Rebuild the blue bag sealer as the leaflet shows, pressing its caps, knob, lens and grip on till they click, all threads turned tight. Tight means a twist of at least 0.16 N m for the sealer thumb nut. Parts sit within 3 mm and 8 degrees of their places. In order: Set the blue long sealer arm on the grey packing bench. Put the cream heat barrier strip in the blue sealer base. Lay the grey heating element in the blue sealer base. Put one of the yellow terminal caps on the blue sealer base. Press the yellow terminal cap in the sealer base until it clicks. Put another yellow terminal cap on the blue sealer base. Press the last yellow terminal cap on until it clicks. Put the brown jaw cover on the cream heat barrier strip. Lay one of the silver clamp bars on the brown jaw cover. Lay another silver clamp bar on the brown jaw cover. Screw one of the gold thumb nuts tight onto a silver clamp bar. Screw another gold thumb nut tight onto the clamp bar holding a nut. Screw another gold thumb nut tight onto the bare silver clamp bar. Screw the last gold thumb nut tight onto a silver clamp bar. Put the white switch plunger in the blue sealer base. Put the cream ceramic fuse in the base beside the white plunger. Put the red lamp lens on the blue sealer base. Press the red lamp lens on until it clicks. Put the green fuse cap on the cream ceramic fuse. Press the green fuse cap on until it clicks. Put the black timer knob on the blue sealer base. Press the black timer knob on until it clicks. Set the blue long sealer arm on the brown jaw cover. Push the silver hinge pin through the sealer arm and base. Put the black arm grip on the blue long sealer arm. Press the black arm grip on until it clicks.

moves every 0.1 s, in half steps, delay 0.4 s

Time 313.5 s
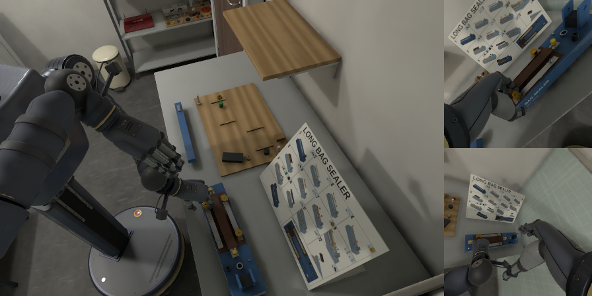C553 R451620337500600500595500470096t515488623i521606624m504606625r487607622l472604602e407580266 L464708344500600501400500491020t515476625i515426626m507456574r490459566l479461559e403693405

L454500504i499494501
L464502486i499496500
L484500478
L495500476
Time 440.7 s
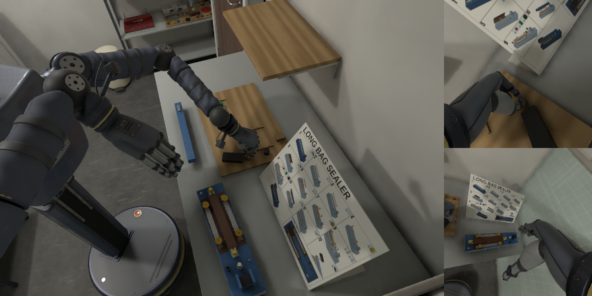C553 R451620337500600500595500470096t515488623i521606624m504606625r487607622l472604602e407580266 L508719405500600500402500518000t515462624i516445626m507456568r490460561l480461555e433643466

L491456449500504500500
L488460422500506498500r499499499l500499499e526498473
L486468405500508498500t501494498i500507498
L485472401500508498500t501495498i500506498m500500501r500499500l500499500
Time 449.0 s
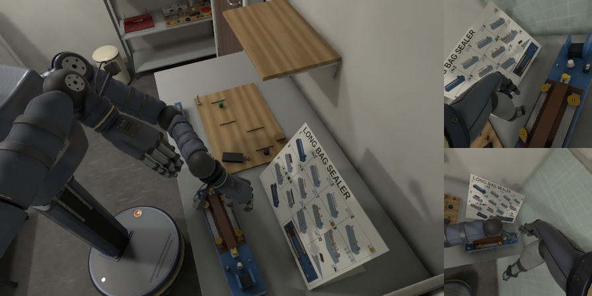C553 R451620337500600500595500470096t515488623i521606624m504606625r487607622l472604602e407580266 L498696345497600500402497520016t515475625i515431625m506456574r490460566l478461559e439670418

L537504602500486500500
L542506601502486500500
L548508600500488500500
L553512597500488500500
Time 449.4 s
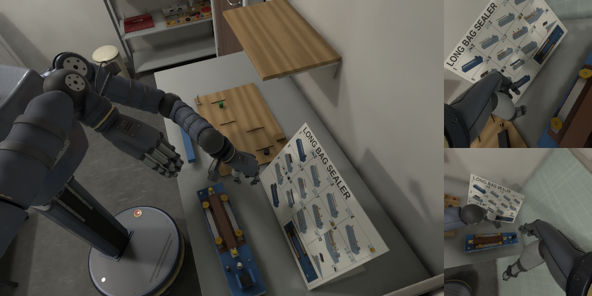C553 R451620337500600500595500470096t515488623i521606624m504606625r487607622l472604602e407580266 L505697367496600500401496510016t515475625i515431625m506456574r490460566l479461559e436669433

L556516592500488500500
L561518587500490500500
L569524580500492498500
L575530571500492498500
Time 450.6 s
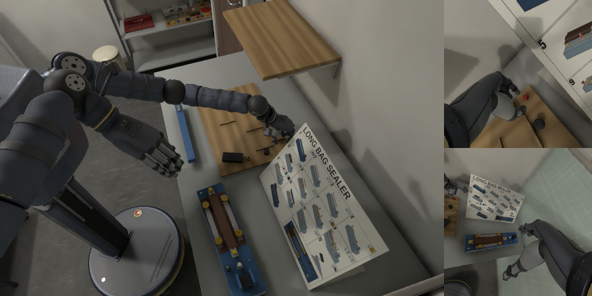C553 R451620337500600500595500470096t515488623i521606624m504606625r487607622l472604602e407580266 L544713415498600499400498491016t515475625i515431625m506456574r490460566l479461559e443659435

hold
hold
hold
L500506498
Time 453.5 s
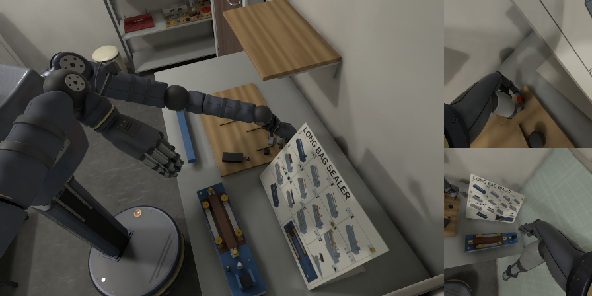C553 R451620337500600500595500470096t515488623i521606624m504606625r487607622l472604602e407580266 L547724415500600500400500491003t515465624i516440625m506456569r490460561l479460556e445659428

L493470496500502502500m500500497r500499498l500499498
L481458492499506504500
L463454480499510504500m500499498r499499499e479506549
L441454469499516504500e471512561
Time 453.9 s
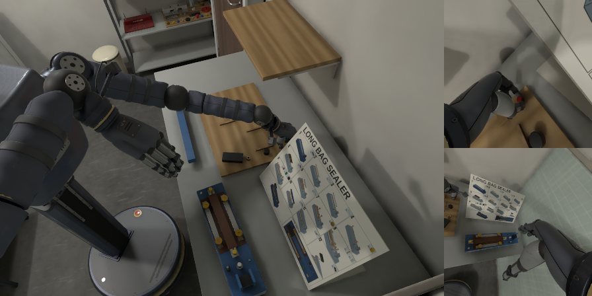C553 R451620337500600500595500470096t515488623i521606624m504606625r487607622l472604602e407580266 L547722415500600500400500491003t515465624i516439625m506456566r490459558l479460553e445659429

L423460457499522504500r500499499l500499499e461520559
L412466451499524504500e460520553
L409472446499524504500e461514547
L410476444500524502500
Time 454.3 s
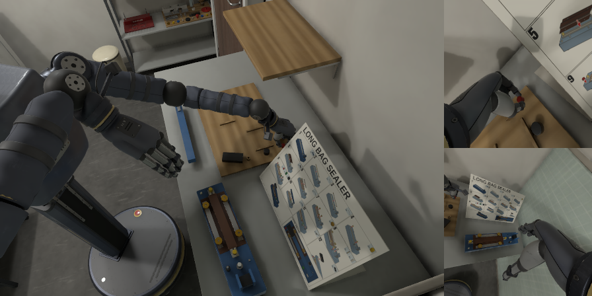C553 R451620337500600500595500470096t515488623i521606624m504606625r487607622l472604602e407580266 L539713411498600500400498498003t515465624i516439625m506455563r490458557l478459552e440661439

L410478442500526502500
L410480442500526502500
L410482442500524500500
L410482442498524500500
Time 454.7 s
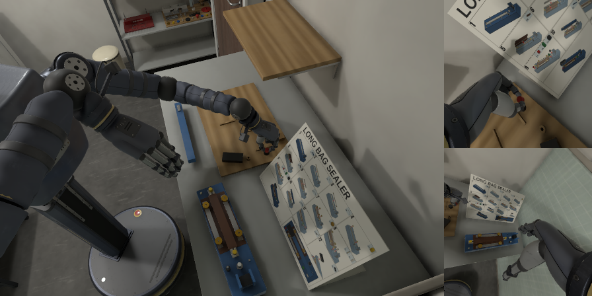C553 R451620337500600500595500470096t515488623i521606624m504606625r487607622l472604602e407580266 L523707402496600501401496514003t515465624i516439625m506455563r490458556l478458551e434664447

L411484440498524500500
L411486440498524500500
L413488438498524500500
L413490438498524500500
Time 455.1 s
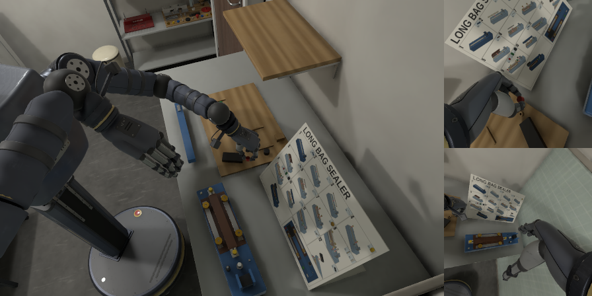C553 R451620337500600500595500470096t515488623i521606624m504606625r487607622l472604602e407580266 L501702388497600501406497533003t515465624i516439625m506455563r490458556l478458551e426666455

L413492438498524500500
L415498439498524500500
L424508443498520500500
L438518454498516498500
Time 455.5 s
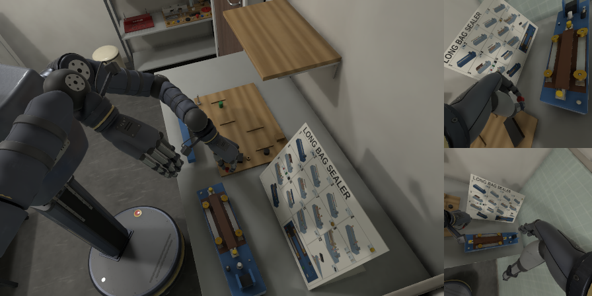C553 R451620337500600500595500470096t515488623i521606624m504606625r487607622l472604602e407580266 L485700377499600501412498547003t515465624i516439625m506455563r490458556l478458551e423668456

L456526468500512500500
L475528482
L491522494
L497512497
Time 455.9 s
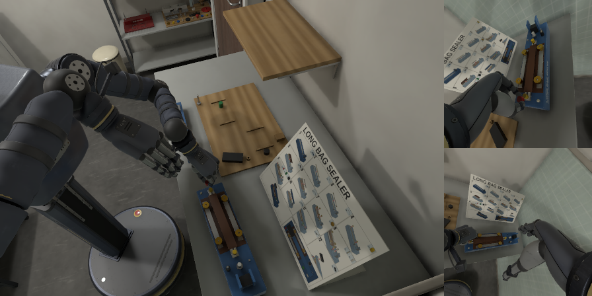C553 R451620337500600500595500470096t515488623i521606624m504606625r487607622l472604602e407580266 L466701363500600500421500562003t515465624i516439625m506455563r490458556l478458551e420673452

hold
L500500500500502500500
hold
hold
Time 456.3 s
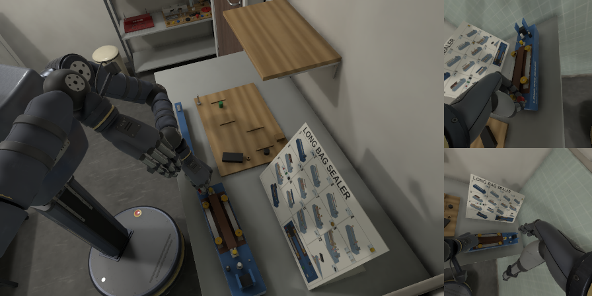C553 R451620337500600500595500470096t515488623i521606624m504606625r487607622l472604602e407580266 L463706361500600500423500564003t515465624i516439625m506455563r490458556l478458551e418675451

hold
Le495508497
Le473528482
Le456546466
L500500500e448552456
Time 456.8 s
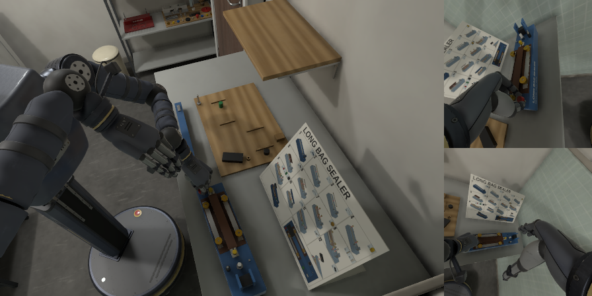C553 R451620337500600500595500470096t515488623i521606624m504606625r487607622l472604602e407580266 L463706361500600500424500565003t515465624i516439625m506455563r490458556l478458551e418675451

Le445552449
Le445548443
Le446542439
Le450536438
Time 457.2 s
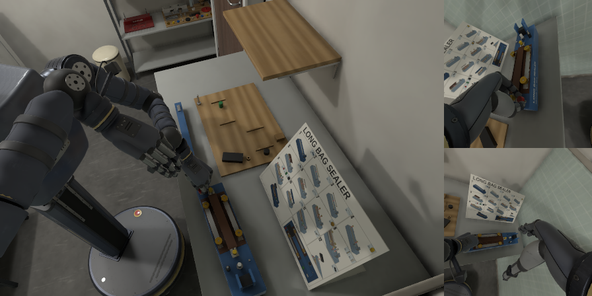C553 R451620337500600500595500470096t515488623i521606624m504606625r487607622l472604602e407580266 L463706361500600500424500565003t515465624i516439625m506455563r490458556l478458551e411683445

Le468522458
hold
hold
hold
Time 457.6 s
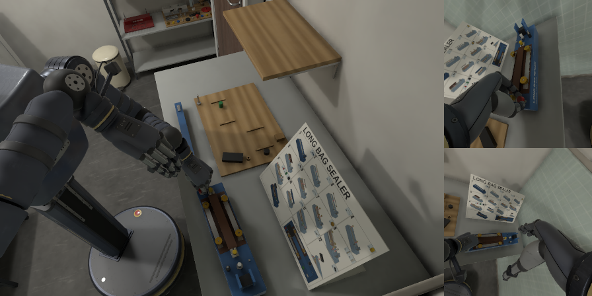C553 R451620337500600500595500470096t515488623i521606624m504606625r487607622l472604602e407580266 L463706361500600500424500565003t515465624i516439625m506455563r490458556l478458551e399692432

hold
hold
hold
L498502500
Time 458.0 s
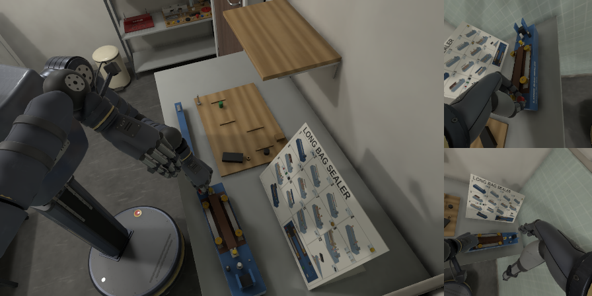C553 R451620337500600500595500470096t515488623i521606624m504606625r487607622l472604602e407580266 L463706361500600500424500565003t515465624i516439625m506455563r490458556l478458551e398693430

L498506502
L498508502
L500508502
L500508500
L500510500
L498510500
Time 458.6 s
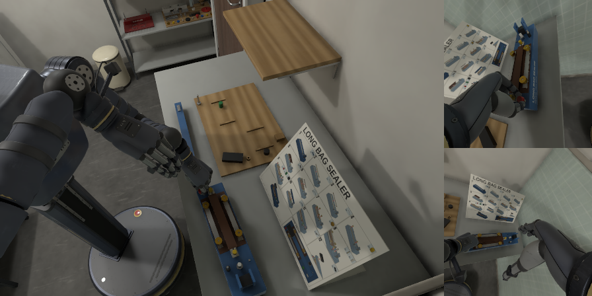C553 R451620337500600500595500470096t515488623i521606624m504606625r487607622l472604602e407580266 L463707361500600500424500565003t515465624i516439625m506455563r490458556l478458551e397693431

L498508500
L500506500
hold
hold
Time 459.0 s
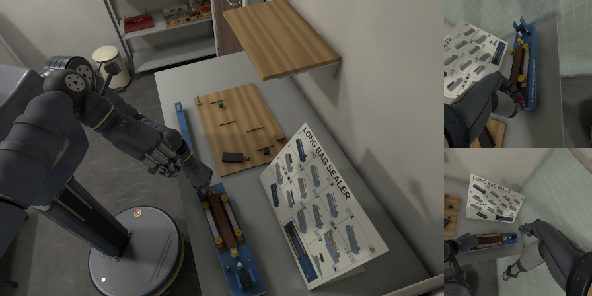C553 R451620337500600500595500470096t515488623i521606624m504606625r487607622l472604602e407580266 L463709361500600500424500565003t515465624i516439625m506455563r490458556l478458551e396693431

hold
L500498500t501495499i501506499
L500496500t500501500i500501500
L500492500t500502500i500499500
L500492500t500502500i500497500
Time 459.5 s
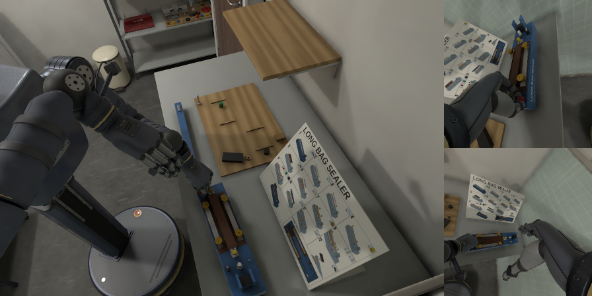C553 R451620337500600500595500470096t515488623i521606624m504606625r487607622l472604602e407580266 L463709361500600500424500565003t515465624i516439625m506455563r490458556l478458551e396693431

L500490500t500502500
L500490500
L500490498t500503500m500502503r500500503l500501501
L502490498m500501504r500501504l501502505
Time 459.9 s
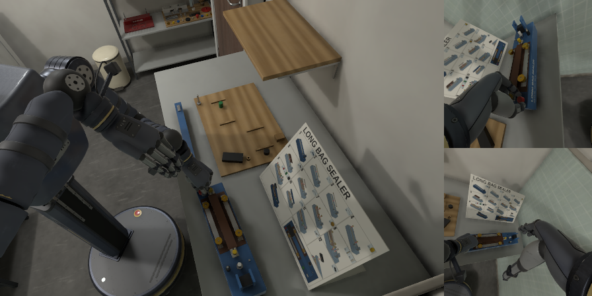C553 R451620337500600500595500470096t515488623i521606624m504606625r487607622l472604602e407580266 L463708361500600500424500565007t515468624i516438625m506455563r490458556l478458551e397693431

Lm500501507r500503505l500501504
L500498500498500498500r500501505l500501503
Lm500500503r500500504l500500502
Lm500500502r500499503
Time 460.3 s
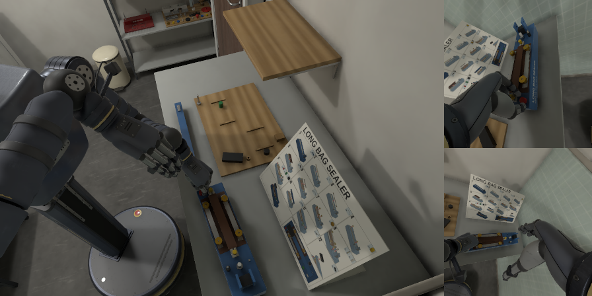C553 R451620337500600500595500470096t515488623i521606624m504606625r487607622l472604602e407580266 L463706361500600500424500565009t515470624i516436626m506456566r490458559l478460553e398693431

Lt500496500i500505500m500500504r500500503l501501503
Lt500495500i500506500
Lt500495500i500506500
Lt500495500i501504500l500500501
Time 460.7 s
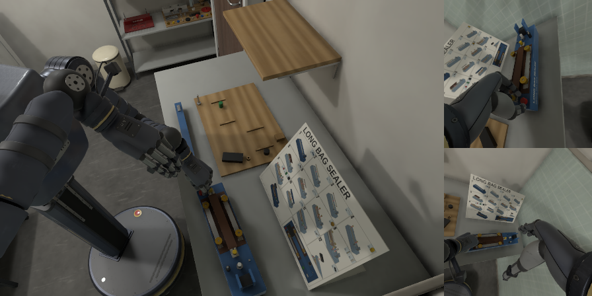C553 R451620337500600500595500470096t515488623i521606624m504606625r487607622l472604602e407580266 L463706361501600500424501565010t515471624i516436626m507456571r490459564l478460557e397693431

Lt500496499i501505499
L500504500t501486495i502515494m500500497r500500498l500499498
L500510500t500499500i499500500m499500500r499500500l500499500
L500514500i499496501m500500501l500500501
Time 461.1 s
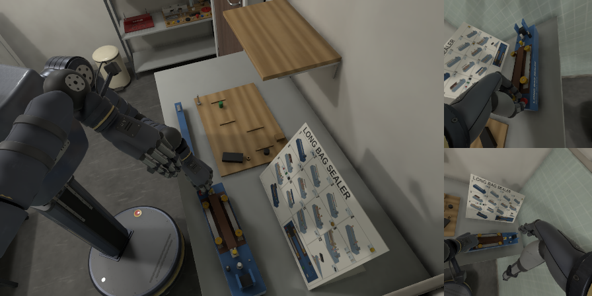C553 R451620337500600500595500470096t515488623i521606624m504606625r487607622l472604602e407580266 L463706361501600500424501565001t515465624i516442626m507456574r490460566l479461559e397693431

L500516500i499495502r500500501
L500522502t500499500i500499501
L500526502t501494498i501504499m500500497r500500497l500500498
L500532502t501491497i501505498l501500497
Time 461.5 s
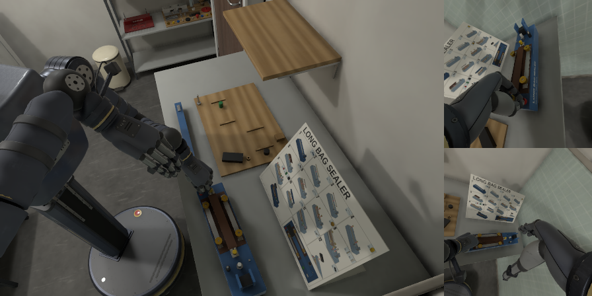C553 R451620337500600500595500470096t515488623i521606624m504606625r487607622l472604602e407580266 L463707361501600499424501565000t515461623i517448624m506456573r490460566l479461559e397693431

L498538502503500505500t500494498i500502499m500500497r500500497
L497542503t500495499i500499500m500500497r500500497l501499497
L497544503m500500497r500500497
L498546502t501492497i501503499m500500497r500500497l500500498
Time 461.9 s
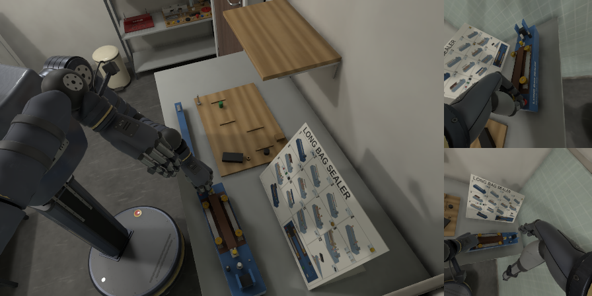C553 R450620337500600500595500470096t515488623i521606624m504606625r487607622l472604602e407580266 L463707361502600498424503564000t516462624i517450624m506456573r490460565l478461559e396693431

L498546502t501488496i501506498m500500497r500500497l500500498
Lt501486495i501508497m500500497l500499498
Lt502482493i502512495m500500497r500499498l500499498
Lm500500497r500499498l500499498
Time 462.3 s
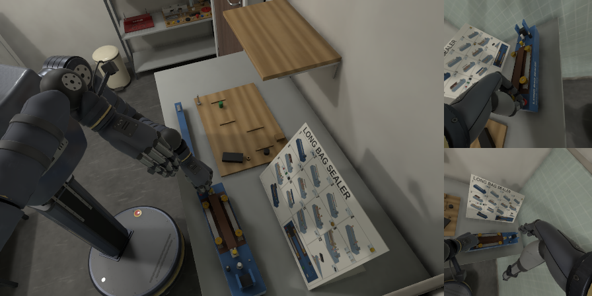C553 R449620337500600500595500470096t515488623i521606624m504606625r487607622l472604602e407580266 L463707361503600498423504564000t515462624i517450623m506456568r490460561l479460555e396693431

Li502512495
L495540503t502482494i502510496m500499499r500499499
L495514503t502488496i501504498m500500502r500500501l500500501
L495488503t501500499i499493502m500503504r499499504l501502503
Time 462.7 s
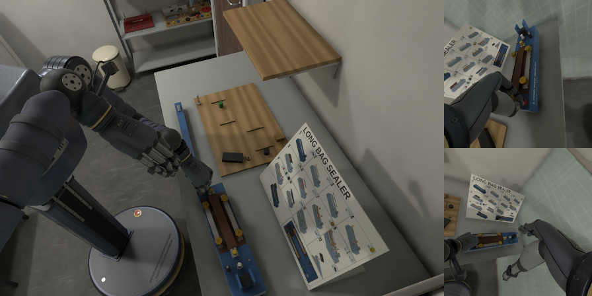C553 R449620337500600500595500470096t515488623i521606624m504606625r487607622l472604602e407580266 L464707361503600498423504564000t515462624i517452622m507456565r490459558l479459553e396693431

L498484502t500509501i498487502m500501505r500501505l500501504
L498486500t500510501i498488502m500500504
Lm500500503r500502504l500500502
Lm500500502l500500502
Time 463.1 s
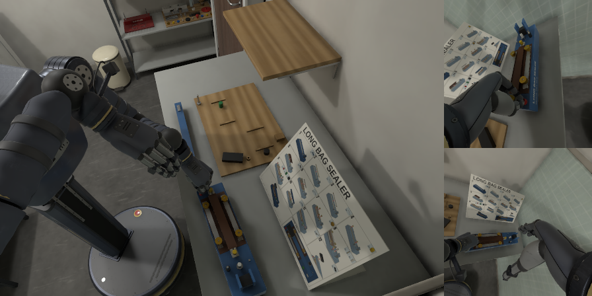C553 R451620337500600500595500470096t515488623i521606624m504606625r487607622l472604602e407580266 L463707361500600500424500564000t515460623i517449623m507457566r490459559l478460553e397693431

L502498500t500504500i499496500m500500502r500500502
L503492503t500508500i500492500m500500502r500500502l500500502
L502482509i500493500m500500502r500499502
L503476525m499500502
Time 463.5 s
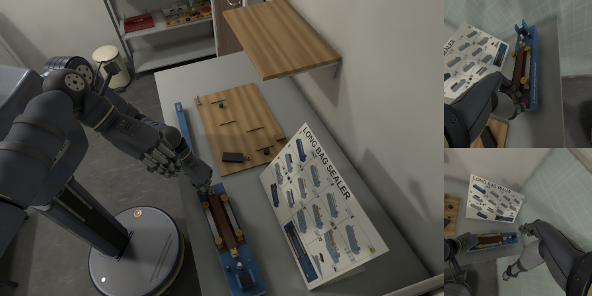C553 R450620337500600500595500470096t515488623i521606624m504606625r487607622l472604602e407580266 L463705361500600500424500565007t515470624i516437625m507457571r490461564l478460556e398693431

L506478546m499499502l501500501
L512486570m500499501
L516496587500500500500
L518504596l500501501
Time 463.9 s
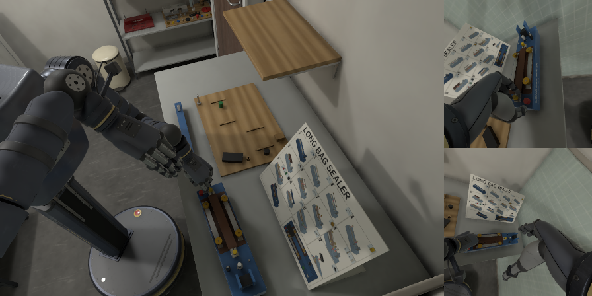C553 R451620337500600500595500470096t515488623i521606624m504606625r487607622l472604602e407580266 L464701363500600500424500564019t515477624i515430625m506457573r490460566l478460558e400692432

L517508600e470478565
L517510602e469476561
L515510599e469474559
L515512599e470472555
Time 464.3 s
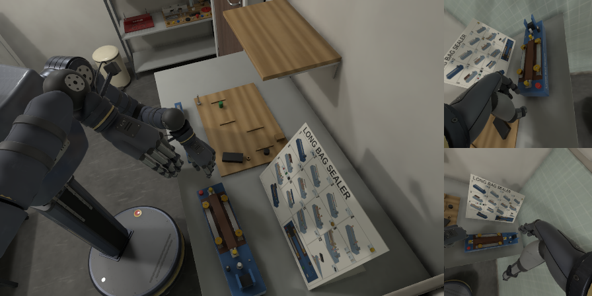C553 R451620337500600500595500470096t515488623i521606624m504606625r487607622l472604602e407580266 L467700381500600500424501564020t515477624i515429625m506456574r490460566l479461559e397688445

L515512601502500500500e471472547
L517512602e473472541
L515512601e478474536
L515512601e481476533
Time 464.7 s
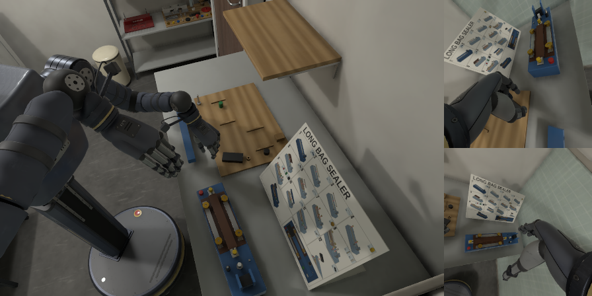C553 R451620337500600500595500470096t515488623i521606624m504606625r487607622l472604602e407580266 L470702402500600499424501565020t515477624i515429625m506456574r490460566l478461560e390683457

L513510601e484478529
L513508601e488478526
L513510601e493480521
L513510603
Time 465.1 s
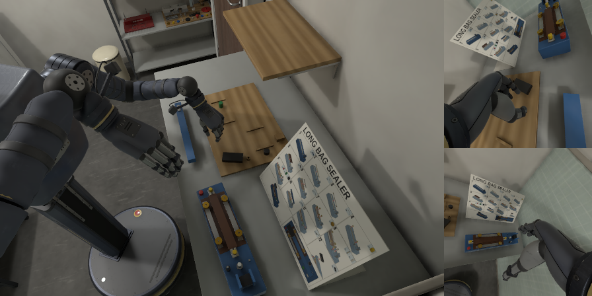C553 R451620337500600500595500470096t515488623i521606624m504606625r487607622l472604602e407580266 L473704421500600500424500565020t515477624i515429625m506456574r490460566l478461560e386679464

L511510603
L511508601
L511508601
L509508600
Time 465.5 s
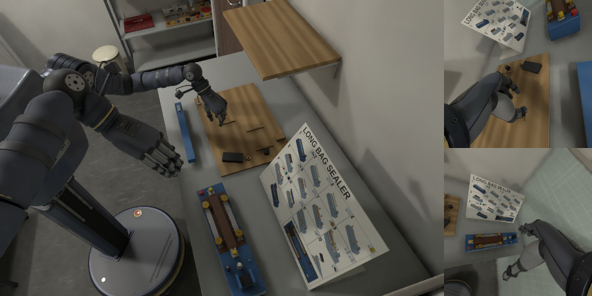C553 R451620337500600500595500470096t515488623i521606624m504606625r487607622l472604602e407580266 L477707446500600500424500565020t515477624i515429625m506456574r490460566l478461560e383673470

L506510595
L505514583
L502518566502498500500
L501520543
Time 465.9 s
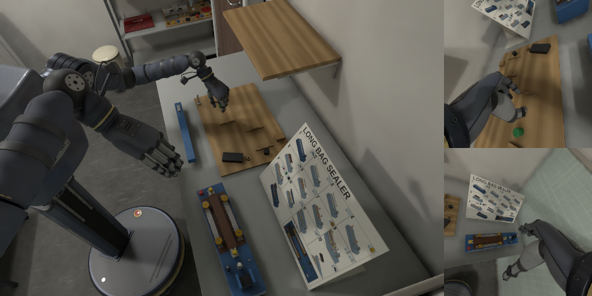C553 R451620337500600500595500470096t515488623i521606624m504606625r487607622l472604602e407580266 L479708468500600500424500565020t515477624i515429625m506456574r490460566l478461560e385669474

L501520523
L500514508500500500500
hold
hold
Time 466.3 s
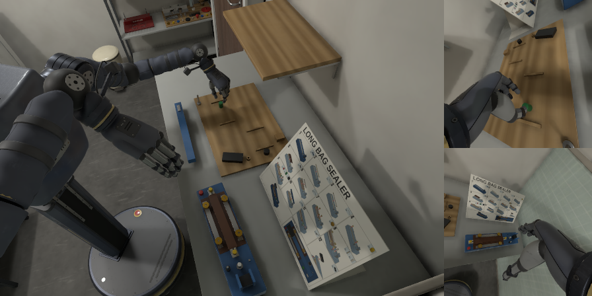C553 R451620337500600500595500470096t515488623i521606624m504606625r487607622l472604602e407580266 L479712482500600500423500564020t515478624i515429625m506456574r490460566l478461560e388666476

hold
hold
L500506500
L500516500
L500526500
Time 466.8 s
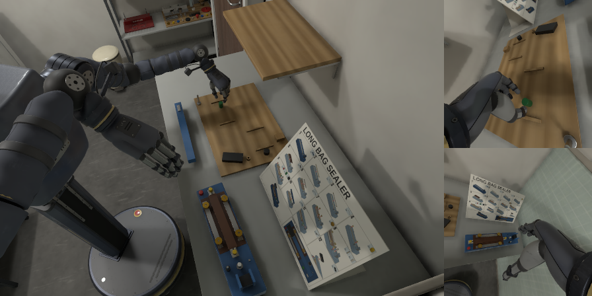C553 R451620337500600500595500470096t515488623i521606624m504606625r487607622l472604602e407580266 L480714483500600500423500564020t515478624i515429625m506456574r490460566l478461560e389666475

L500530500
L498524500
L498516500
hold
hold
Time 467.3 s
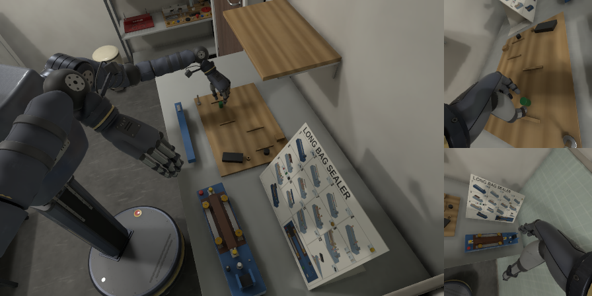C553 R451620337500600500595500470096t515488623i521606624m504606625r487607622l472604602e407580266 L480718483500600500423500564020t515478624i515429625m506456574r490460566l478461560e390668474

hold
Lt500496500i500505500
hold
Li500505500
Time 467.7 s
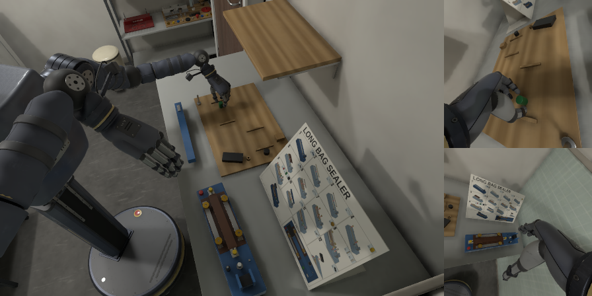C553 R451620337500600500595500470096t515488623i521606624m504606625r487607622l472604602e407580266 L479721483500600500423500564020t515478624i515429625m506456574r490460566l478461560e390668474

Lt500497500i500505500
Lt500497500i500505500
Lt500497500i500505500
Lt500497500i500505500
Lt500499500i500502499
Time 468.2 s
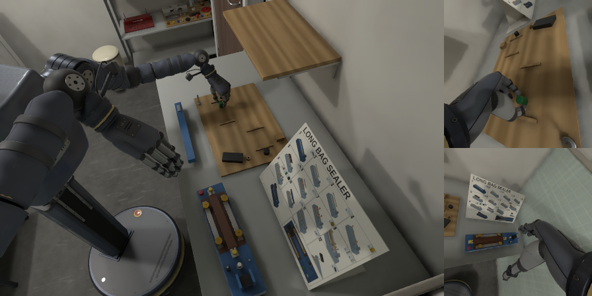C553 R451620337500600500595500470096t515488623i521606624m504606625r487607622l472604602e407580266 L479721483500600500423500564014t515474624i516434625m507456574r490460566l478461560e390668474

Lt500495499i501506498m500500499r500500498l500499499
Lt501490498i502509497m500500497r500500497l501500497
Lt501489497i502510497r500500497l501499497
Lt501488497i502511497m500500497r500500497
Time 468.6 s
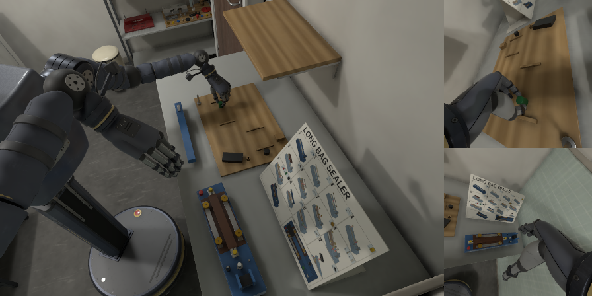C553 R451620337500600500595500470096t515488623i521606624m504606625r487607622l472604602e407580266 L479721483500600500423500564010t515472624i515439626m507456574r490460566l478461560e390668474

Lm500500497r500500497l501500498
Lm500500497r500500497l500500498
Lm500500497r500500497l500500498
L500494498
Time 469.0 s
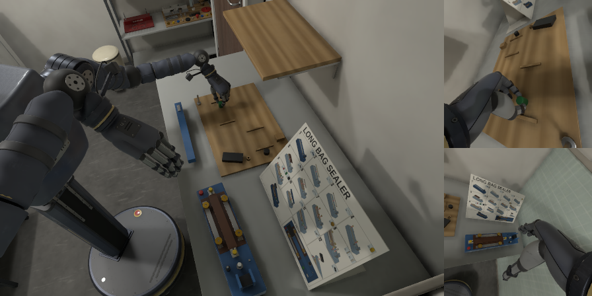C553 R451620337500600500595500470096t515488623i521606624m504606625r487607622l472604602e407580266 L479721483500600500423500564008t515471624i516440625m507456571r490460563l479460557e390668474

L500484498i501511496m500500497r500499497l500499498
L503474488
L504468470m500500497r500499498l500499498
L505466446502500500500
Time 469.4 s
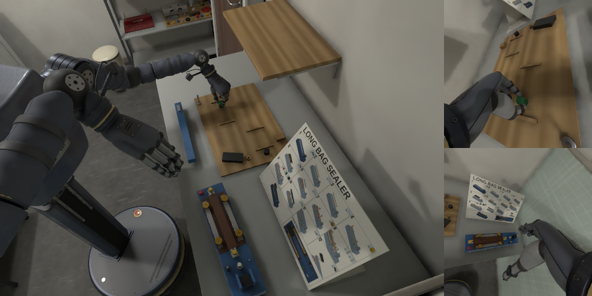C553 R451620337500600500595500470096t515488623i521606624m504606625r487607622l472604602e407580266 L479721483500600500423500564008t515471624i517440626m507456568r490460560l479460555e390668474

L507468422502498502500m500499498r499499498l500499498
L510474404
L510478396500496502500
L511480394500496500500
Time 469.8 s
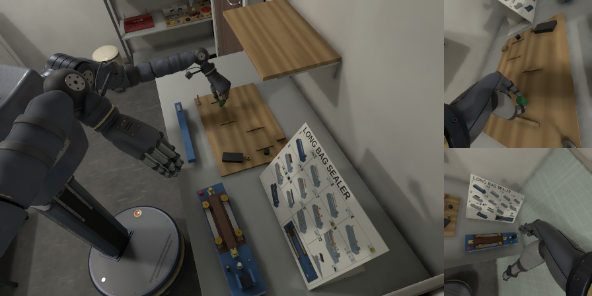C553 R451620337500600500595500470096t515488623i521606624m504606625r487607622l472604602e407580266 L480716480500600500423500564008t515471624i516440625m507456565r490459558l478459553e389668474

L511482392500496500500
L511484392500494502500
L509484391500494502500
L507486391500494500500e527524469
